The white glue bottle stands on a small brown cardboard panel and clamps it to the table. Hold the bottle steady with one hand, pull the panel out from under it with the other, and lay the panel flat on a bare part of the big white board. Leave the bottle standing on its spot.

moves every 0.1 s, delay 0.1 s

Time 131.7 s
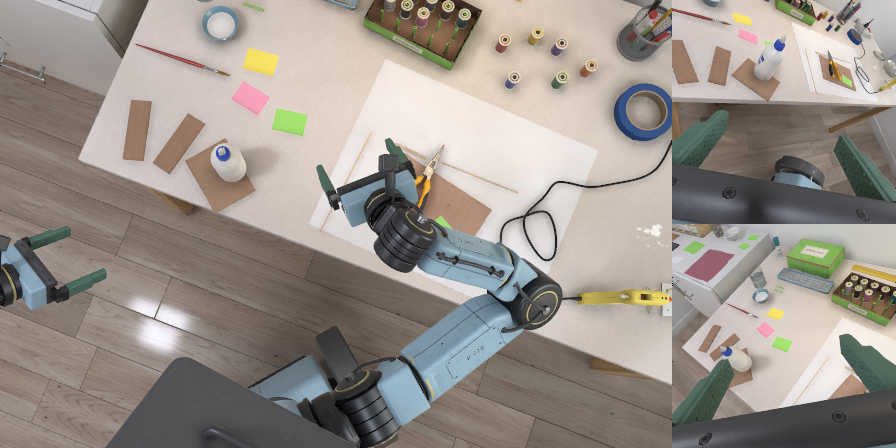C581 R505790324467561572592503539110e577806271 L388822288569557544568468434110e336818195

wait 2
Re496503504
Re494508507
Re492510509
Re492511509
R498502500e493508507 L501500501
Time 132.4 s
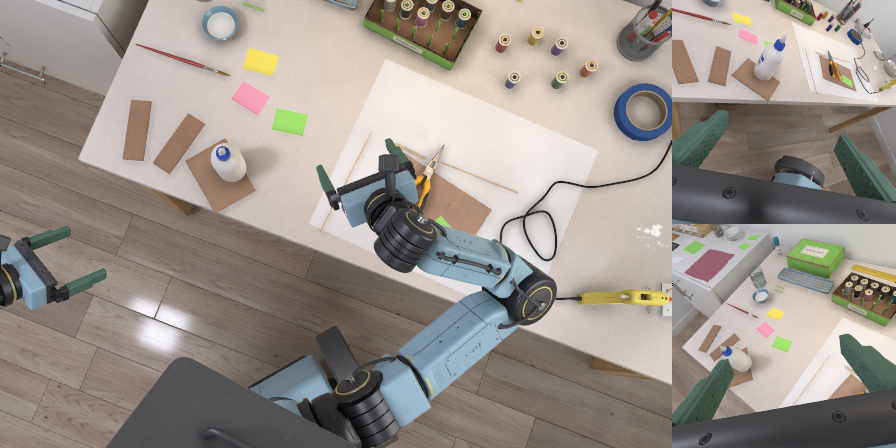C581 R505790324467561572592503539110e575809273 L388822288569557544568468434110e336818195

R492508502e497504503 L503502503501500500500
R486517504500499500500e499504500 L507506507502501501500
R479526506501498500500 L511509511502501501500
R473534508501498500500 L515510515503501502500
R469538509501498500500 L518512518504501502500
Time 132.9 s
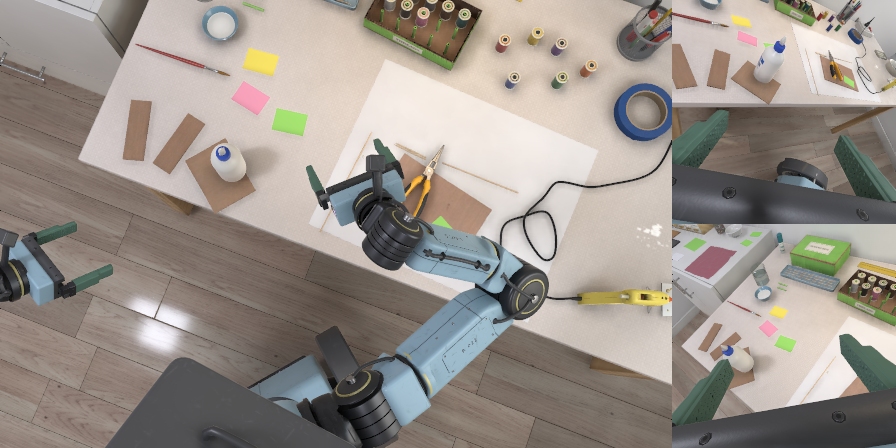C581 R499797326467561572592503540110e573813275 L391824291569556545568470433110e338819198

R468538508501497500500 L520514520505501502500
R467539506501497500500e485518512 L521515522505501502500
R466540504501497500500e478530514 L522515522505501502500
R466540501501497500500e475533512 L521515522504501503500
R468539498501497500500e477533507 L521514521505501503500
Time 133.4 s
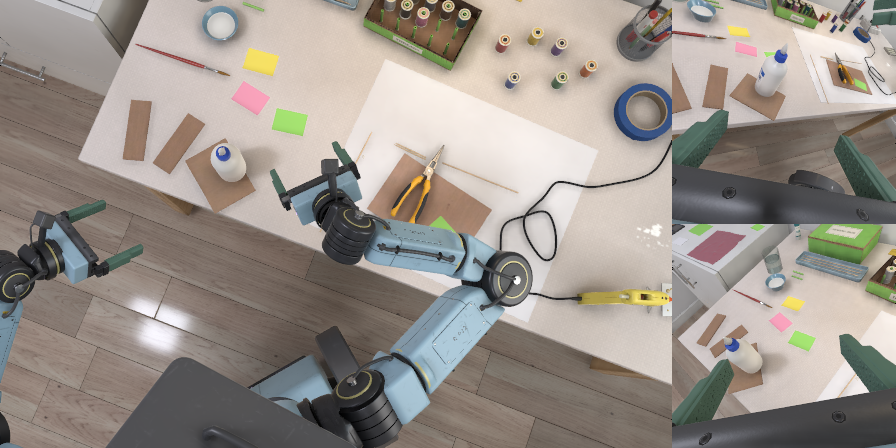C581 R482819330464560571590502544110e567821279 L402832302568555548567478429110e344823207

R468540495501497500500 L521515521505501503500
R468541493501498500500 L521515521505501502500
R469540490501498500500 L522515522505501502500
R470539486501497500500 L522515522505501503500
R471539484501497500500 L521514521504501503500
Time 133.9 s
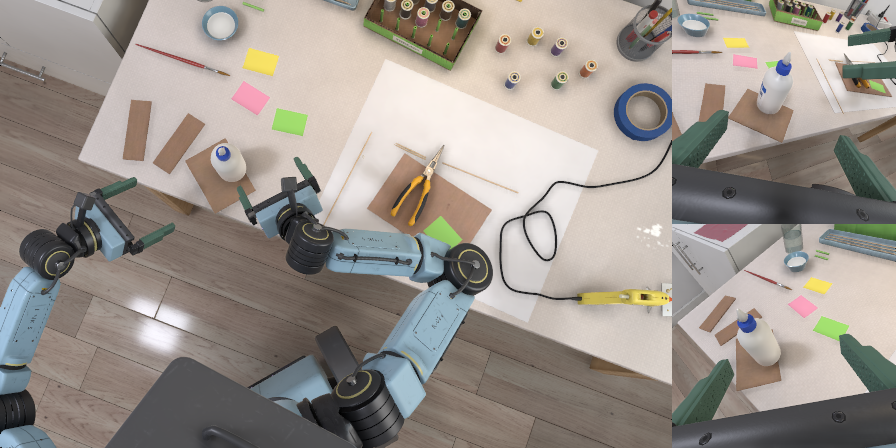C581 R464840327460559570588501548110e554838281 L414840314567554551566488426110e353826217

R471539483501497500500 L521515521504501503500
R472539486501498500500 L520515520504501502500
R475539491501498500500e481527487 L520514519504501502500
R479538498e485522487 L519515518503500502500
R484535504 L518515516502500501500
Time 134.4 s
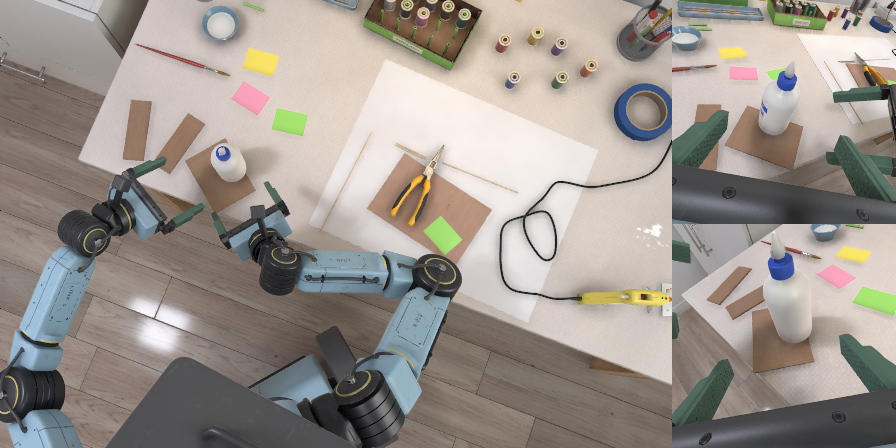C581 R449862319457558570586500552110e543853276 L425848325565553554565497424110e365829226

R489527507501499500500 L516513514
R494518506 L513512512501500501500
R498509503 L510509509
L506506505
L503502502
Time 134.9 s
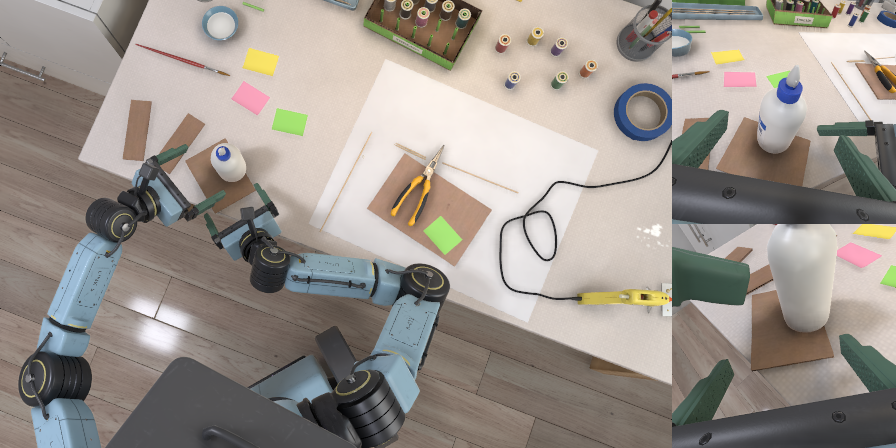C581 R443875322457557570585500553110e540858273 L433855333565553555564500424110e375830231

L501500501
hold
R500500501
R499500502 L501501501500500500494
R498501505500501500500 L504505504
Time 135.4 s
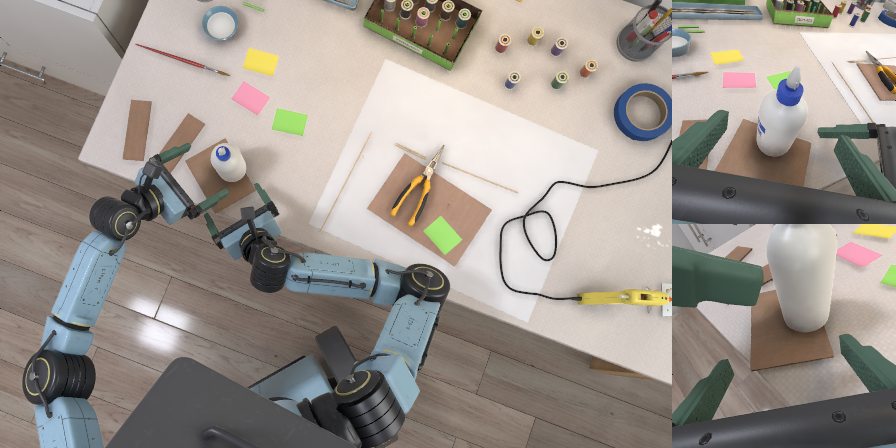C581 R444875322457557570585500553110e540858273 L434855333565553555565500424110e377830232

R496503509 L509510508500500499485
R495505512500502500500 L513514512
R494506513500502500500 L516517514500500500491
R495507511 L517517514
R497507507500501500500 L515515513500500501495
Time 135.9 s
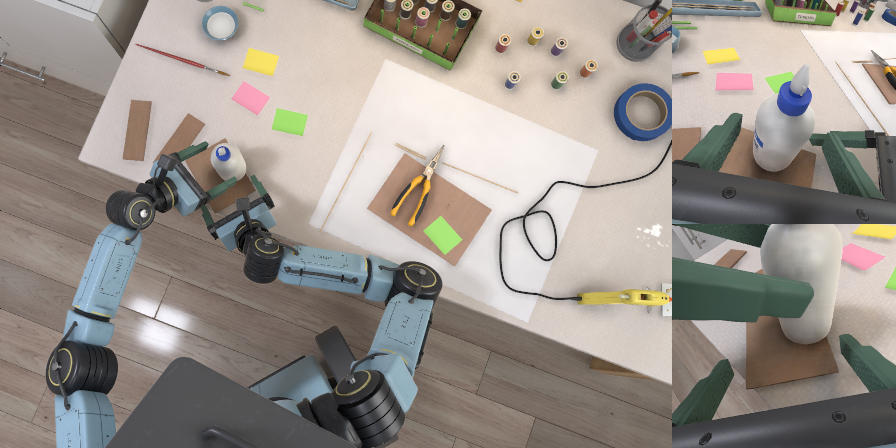C581 R441877327459557571586500551110e536859274 L439861338565553555564500423084e386830236

R498507503 L512511511
R499507501 L509508508500500500493
R500506500 L505505504
R500505500 L501502501500499500485
R500505500 L499500500
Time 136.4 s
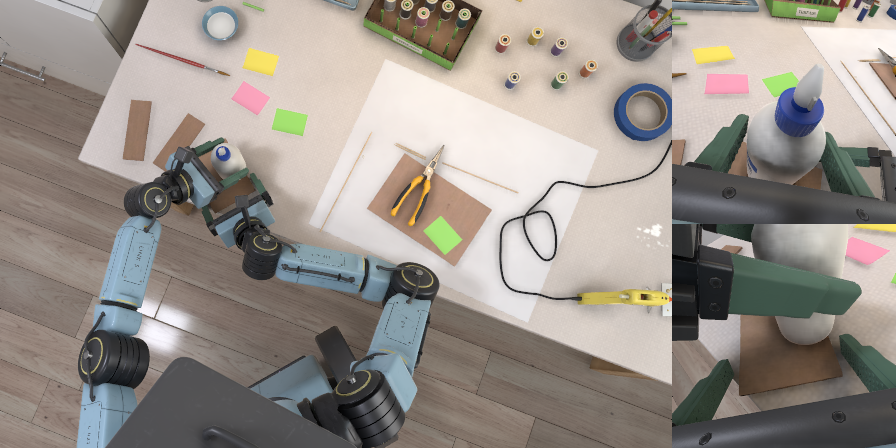C581 R440881329459557571587500550110e535860274 L445867343565553554564500423065e401826240

R500505500 L499500500500500500500
L500500500
R500505500 L500500500500500500496
hold
hold
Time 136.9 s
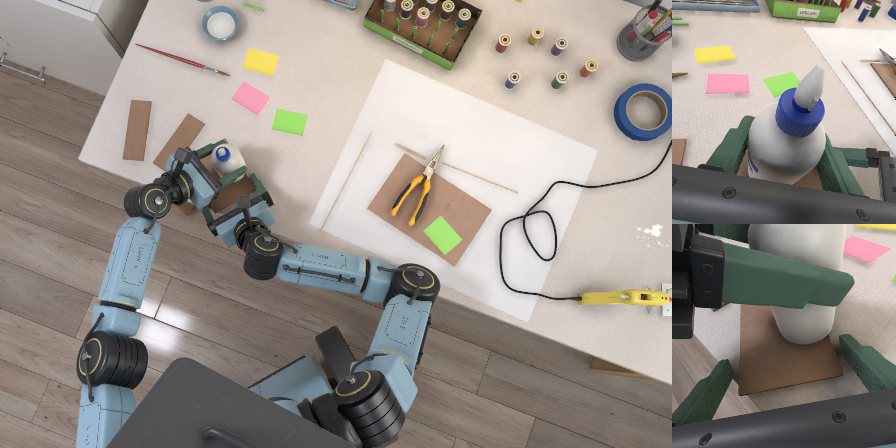C581 R440881329458556571587501550110e535860273 L445867343565553555565500424060e401826240

R500505500499500499500
R499505500498500500500
hold
hold
R500505500498500501485
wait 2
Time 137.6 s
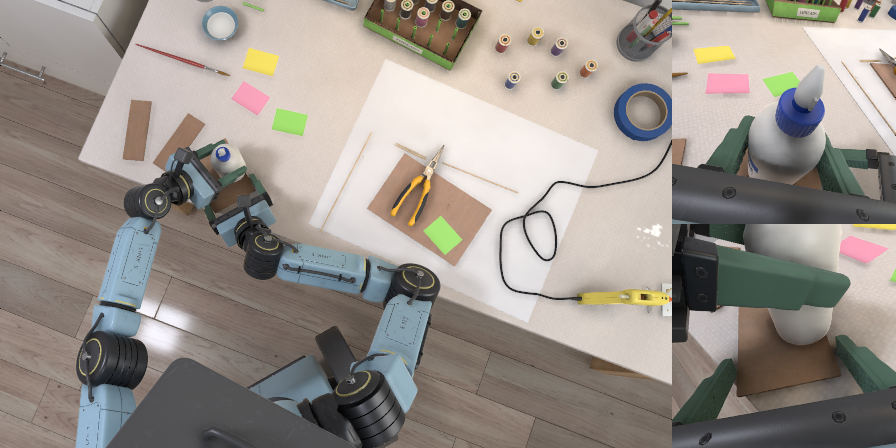C581 R441881330459557571587501549103e535860273 L445867343565553555565500424060e401826240

hold
R498505498
R504502496499499500494 L499498501
R511499493 L499496501
R523498490 L500496500
R531498489
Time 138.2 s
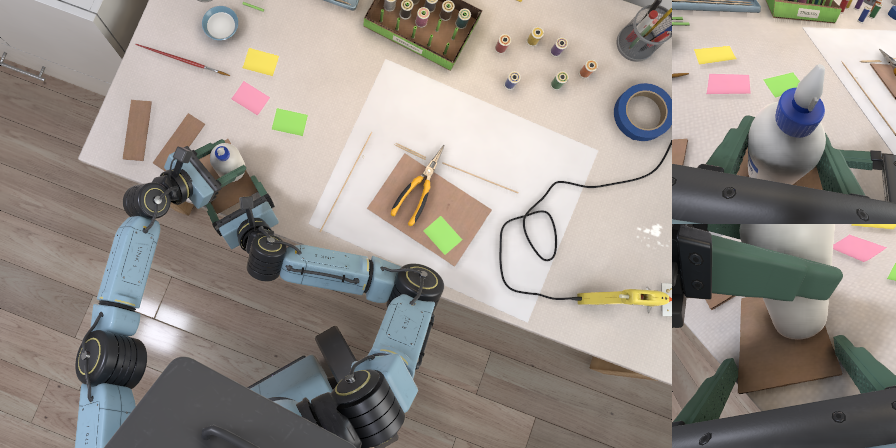C581 R443881328458557571587502550099e538859273 L445866343565553555565500424060e400826240

R534499488
R534499488e533486488
R533499488
R533500488
R533498489500501500500
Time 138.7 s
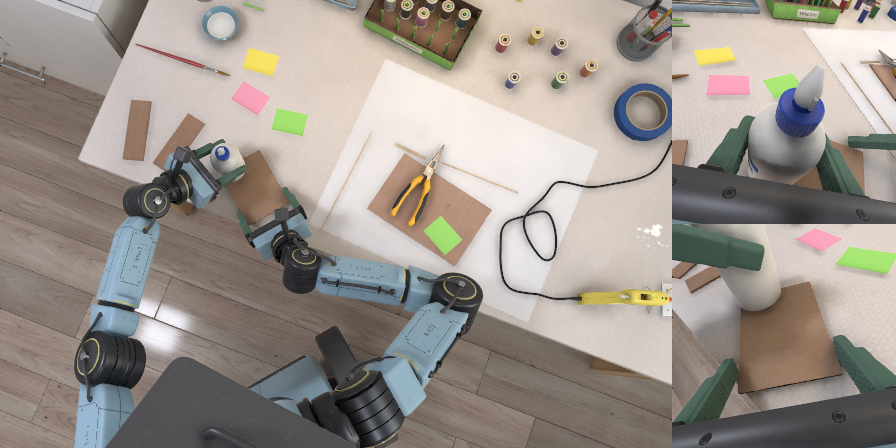C581 R459880322458557571587502550099e557851268 L445866343565553555565500424060e400826240

R531496490
R522490496 L500502500
R512486502 L500505500
R505491503 L500505500
L500504500
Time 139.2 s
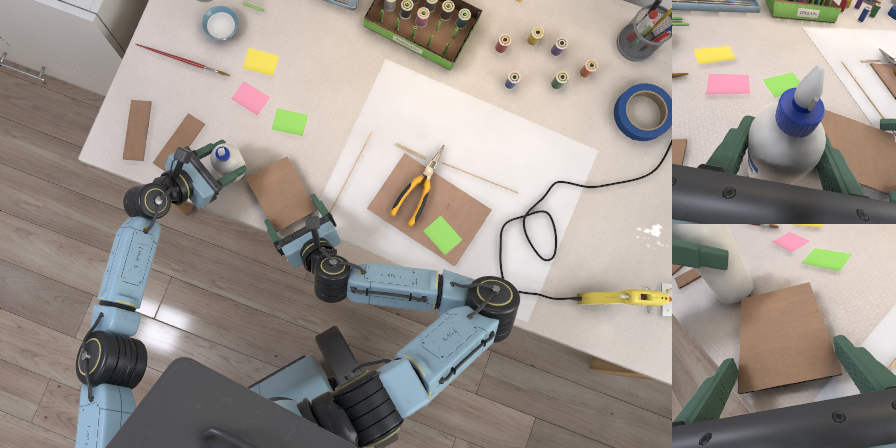C581 R474876318458557571587502550099e570838266 L445867343565553555565500424060e401826240

R500499500
hold
hold
hold
R507498506500503500500 L500501500500500500524
R514496513500507500500
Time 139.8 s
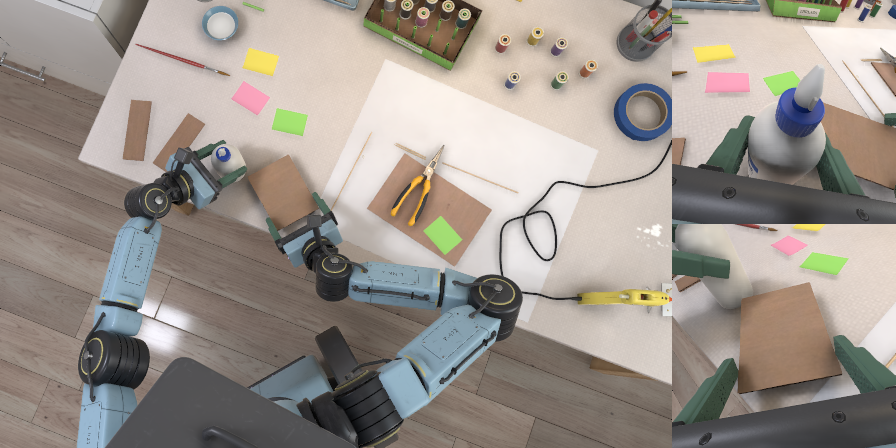C581 R474875319459557571587502550099e570837266 L445868343565553555565500424060e401826240

R523493521500511500500 L500501500
R530491527500515500500 L498499499500500500515
R534492530500517499500 L491496494
R535493530500517499500 L483492488500500500517
R535495531500517500500e501496501 L475486480
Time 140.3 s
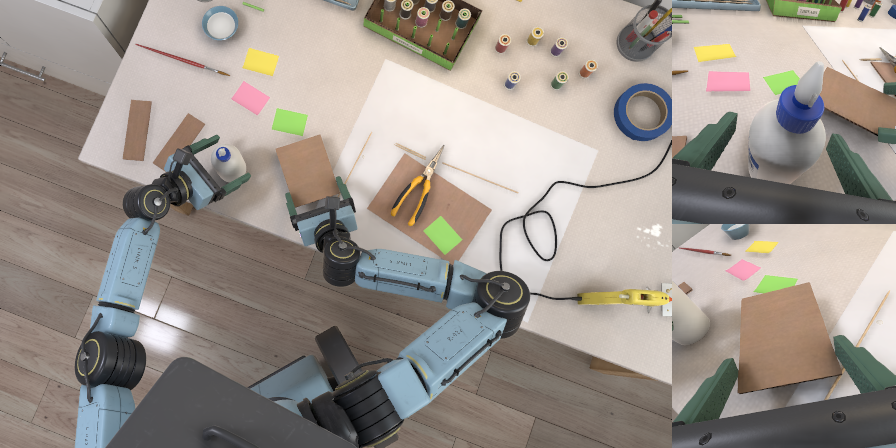C581 R487872331475557578596502529099e572831267 L444867342565553555565500424093e397828239

R536497530500518500500 L471481475
R536499529500518499500 L469476473499500501500
R536500530500517499500 L471472475
R536500530500517500500 L478475482499501501500
R535500529501517500500 L486482488499501501500
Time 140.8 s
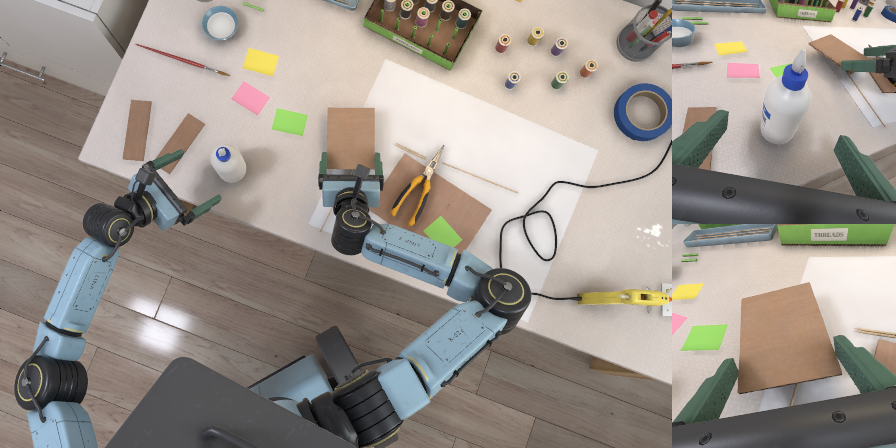C581 R507870348502558582600501497099e572831269 L429856329564554555565500424110e371831228

R535500529501518499500 L493490495
R534501528500517499500
R532506526500515500500 L500500500
R528512523500512500500
R519518516
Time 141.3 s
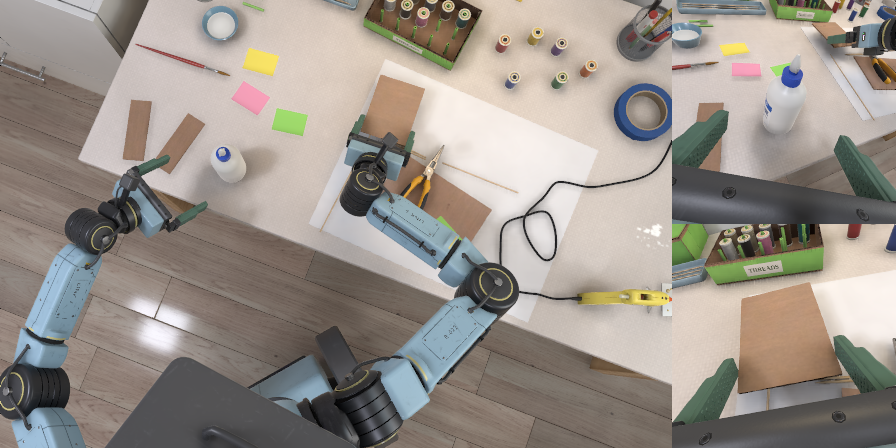C581 R526871364527558577594502465099e566835272 L425852326564555554565500424110e366829226

R510521509501502500500
R504517503
R501511501
R500508500
R500506500
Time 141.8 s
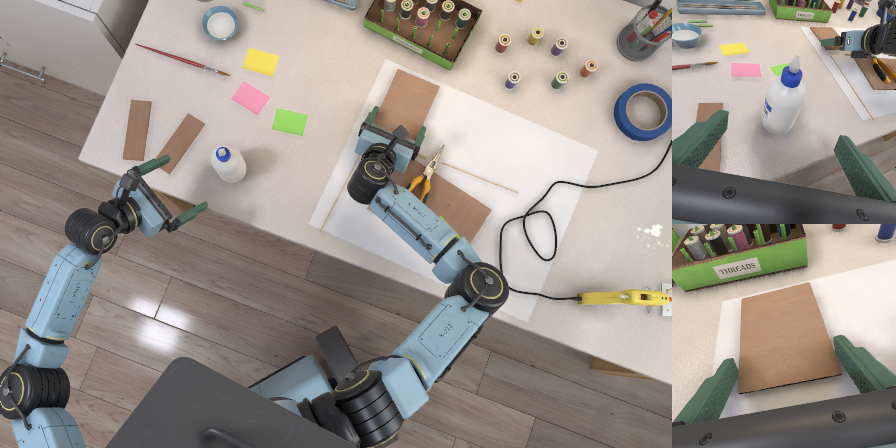C581 R531880369532557575591502460099e563839272 L425852326564555554565500424110e366829226

R500505499
hold
hold
hold
R500501500500500500500
hold
hold
hold
R500500500
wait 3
R500500500500500500511
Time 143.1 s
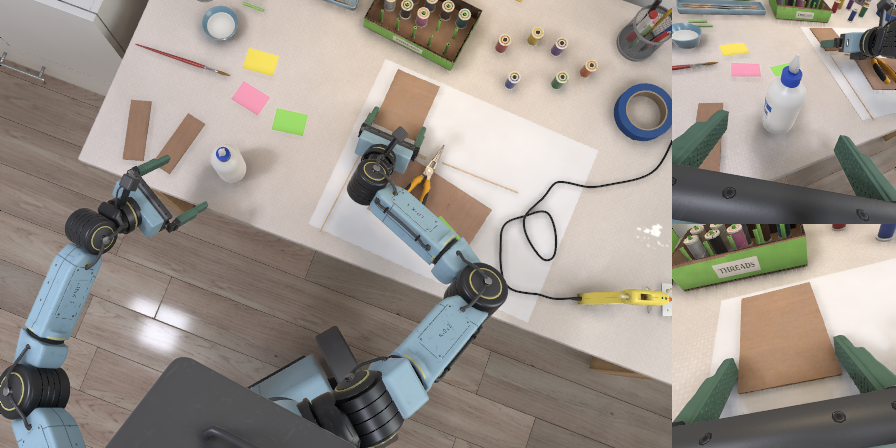C581 R531880369532556576591502460099e563840272 L425852326564555554564500424110e366829226

hold
hold
R499496499499500500500
R498488496499499499500
R495478489
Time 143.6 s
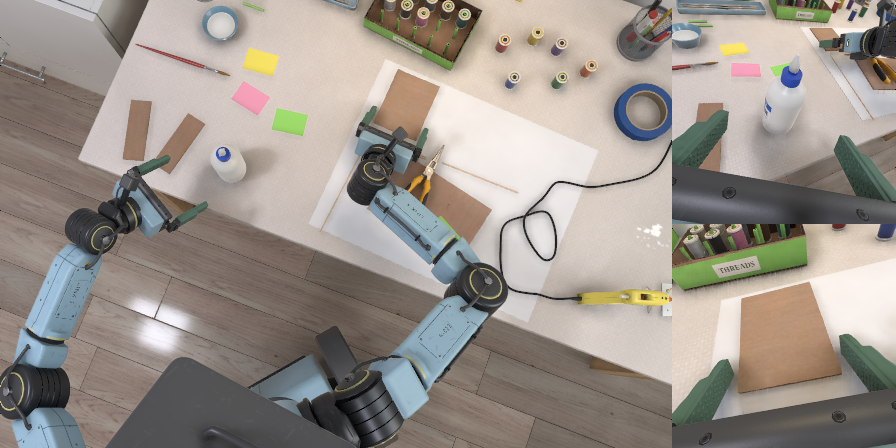C581 R531880369532557576591502460110e563840272 L425852326564555554564500424110e366829226

R492470480500499499500
R489467474
R487468471
R488474473
R491481480
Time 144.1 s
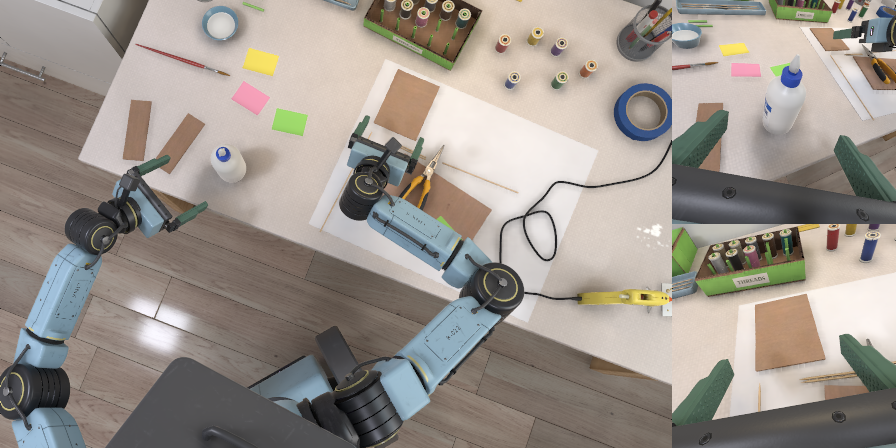C581 R526865357532556576592500461110e569831271 L425852326564555554564500424110e366829226

R495490489
hold
hold
R500500500
hold
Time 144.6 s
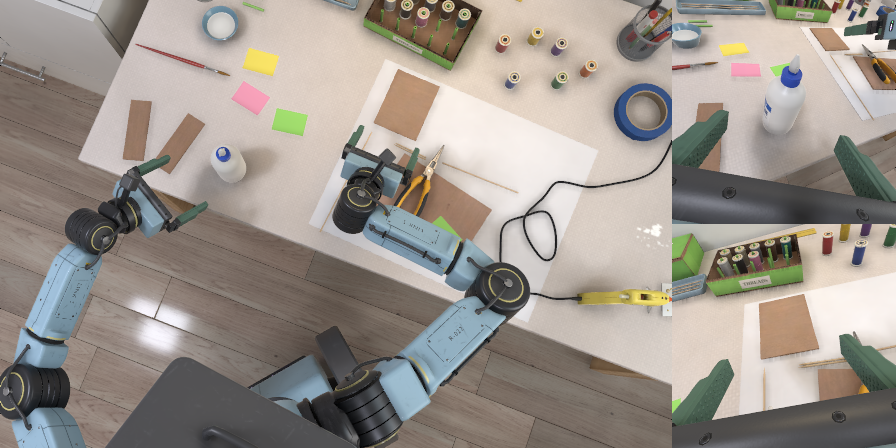C581 R524859352532556576592500461110e570829271 L425852326564555554564500424110e366829226

hold
hold
hold
hold
hold
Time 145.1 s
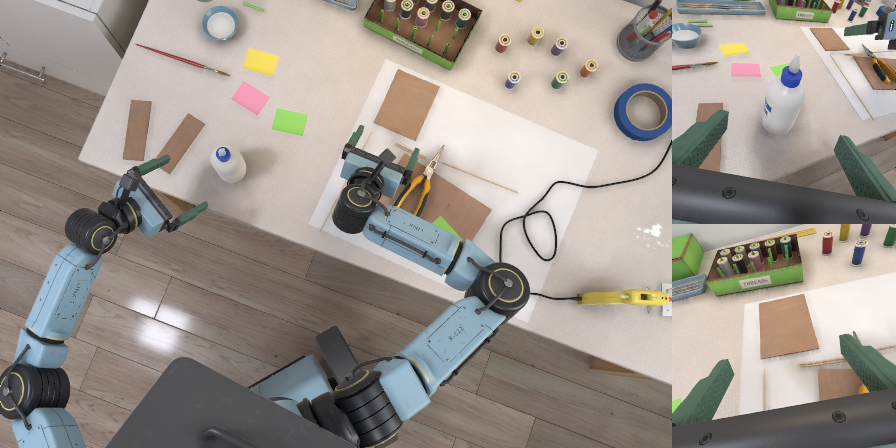C581 R524859352532556576592500461110e570829271 L425852326564555554564500424110e366829226

done
